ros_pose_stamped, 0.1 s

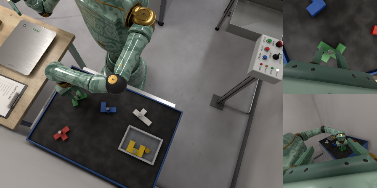R 307 -191 1284, 27 96 -7, 96 -28 -4, 110. L 478 124 990, 8 31 -95, 97 -25 -1, 40. Base. Camera 526 580 1963, -25 -19 -95, -60 80 0
right_pose: {position: {x: 0.3071, y: -0.1913, z: 1.2839}, orientation: {x: -0.593, y: -0.427, z: -0.535, w: 0.423}}
right_gripper: {position: 0.1100}
left_pose: {position: {x: 0.4775, y: 0.1242, z: 0.9896}, orientation: {x: -0.781, y: -0.603, z: -0.128, w: 0.102}}
left_gripper: {position: 0.0403}
base: {forward: 0.0000, left: 0.0000, turn_left: 0.000}

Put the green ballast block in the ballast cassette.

right_pose: {position: {x: 0.3073, y: -0.1911, z: 1.2838}, orientation: {x: -0.593, y: -0.428, z: -0.535, w: 0.423}}
left_pose: {position: {x: 0.4779, y: 0.1241, z: 0.9901}, orientation: {x: -0.781, y: -0.604, z: -0.127, w: 0.098}}
left_gripper: {position: 0.0003}
